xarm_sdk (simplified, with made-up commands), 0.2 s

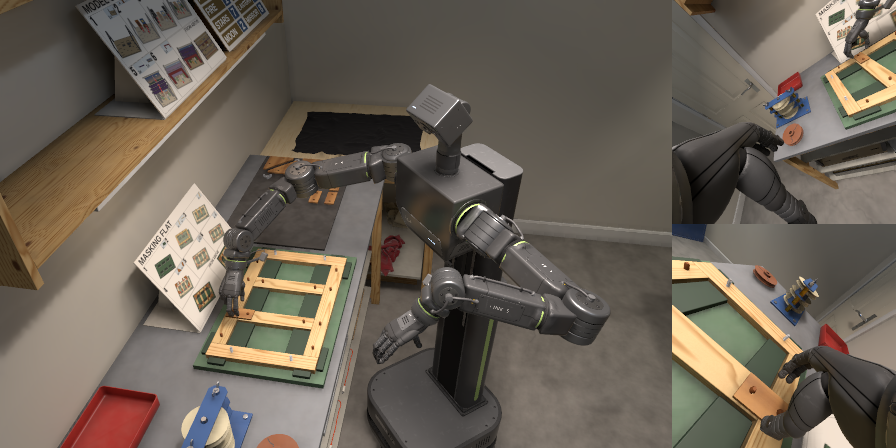R 646 -187 77, 1 -2 -100, 64 76 -1, 50, tips 13 9 105, 20 70 105, 5 72 106, -8 34 55, -18 33 49. L 422 331 284, 0 0 -100, -96 26 0, 81, tips 13 10 103, 18 -89 104, 3 -90 105, -11 -90 102, -24 -88 86. Base. Camera 896 991 1243, -36 -72 -60, -88 47 -3
right.set_servo_cartesian([646.2, -187.1, 76.9, -179.3, 1.1, 139.9])
right.set_gripper_position(524)
right.move_thumb(12.9, 8.9, 104.5)
right.move_index(19.8, 69.8, 105.5)
right.move_middle(5.4, 72.4, 105.6)
right.move_ring(-8.1, 34.0, 54.7)
right.move_little(-18.3, 33.1, 49.0)
left.set_servo_cartesian([421.6, 331.4, 283.8, 179.9, 0.0, -105.2])
left.set_gripper_position(850)
left.move_thumb(12.6, 10.3, 103.3)
left.move_index(17.7, -89.0, 104.3)
left.move_middle(3.4, -89.5, 105.2)
left.move_ring(-10.5, -90.1, 102.1)
left.move_little(-23.7, -87.9, 85.7)
base.move(0.0, 0.0, 0.0)

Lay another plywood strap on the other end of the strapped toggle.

right.set_servo_cartesian([645.7, -186.7, 108.2, -179.7, 0.0, 139.9])
right.set_gripper_position(503)
right.move_thumb(12.9, 9.4, 104.5)
right.move_index(19.7, 70.5, 105.4)
right.move_middle(5.4, 69.7, 105.7)
right.move_ring(-8.1, 33.9, 54.3)
right.move_little(-17.4, 32.5, 50.5)
left.set_servo_cartesian([421.1, 331.4, 284.0, 179.9, 0.1, -105.2])
base.move(-0.1, -0.1, 0.0)
